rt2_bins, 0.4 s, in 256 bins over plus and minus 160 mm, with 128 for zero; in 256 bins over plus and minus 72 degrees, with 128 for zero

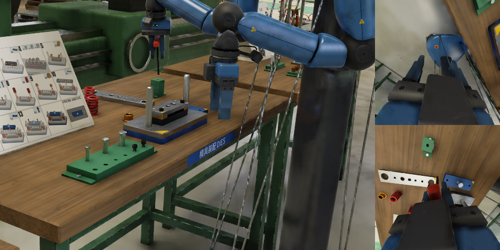R 249 -455 175, -11 -8 -99, -90 42 7, 22. L 284 136 154, 0 0 -100, -14 -99 0, 65. Base. Camera 863 1323 529, -37 -88 -30, -93 36 7

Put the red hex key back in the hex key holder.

0 102 66 121 135 118 93 255 128 128 128 128 128 128 79 128 128 128
